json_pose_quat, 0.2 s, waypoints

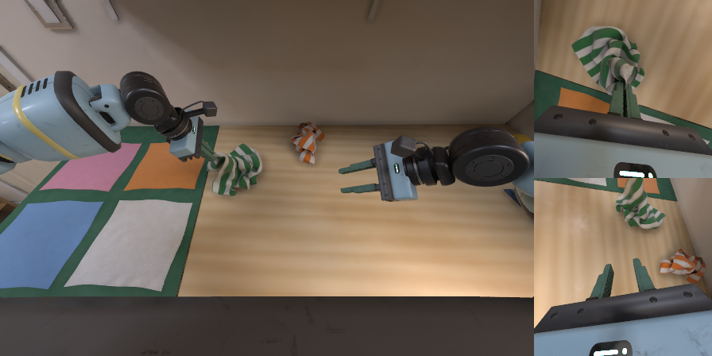R 450 -185 971, 31 65 -70, 91 1 42, 36. L 557 161 946, 24 -29 -93, -97 -8 -23, 3. Base. Head 0 52. Camera 195 2 1304, 62 0 -79, 0 -100 0
{"right": {"position": [0.450, -0.185, 0.971], "rotation": [0.095, -0.593, -0.705, -0.378], "gripper": 0.036}, "left": {"position": [0.557, 0.161, 0.946], "rotation": [0.021, 0.711, -0.677, 0.190], "gripper": 0.003}, "base": [0.000, 0.000, 0.000], "head": [0.000, 0.899]}

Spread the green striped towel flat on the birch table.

{"right": {"position": [0.446, -0.187, 0.972], "rotation": [0.094, -0.592, -0.705, -0.380]}, "left": {"position": [0.553, 0.159, 0.948], "rotation": [0.019, 0.710, -0.677, 0.191], "gripper": 0.000}, "base": [-0.034, -0.014, 0.004]}
